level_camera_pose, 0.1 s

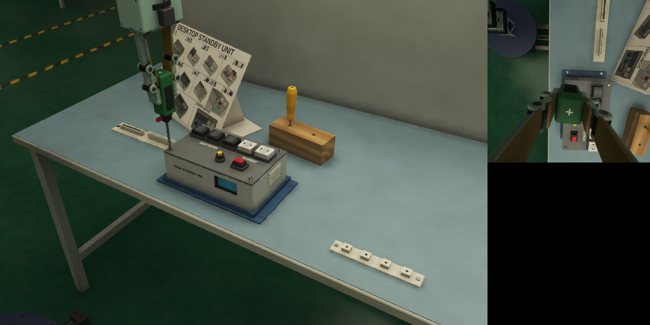R -209 479 1026, 1 100 1, 63 -2 77, 41. Base. Camera 759, -1 56 83, 100 2 0
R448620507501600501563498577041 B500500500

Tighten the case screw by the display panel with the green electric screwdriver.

R448619507501600502563498577032
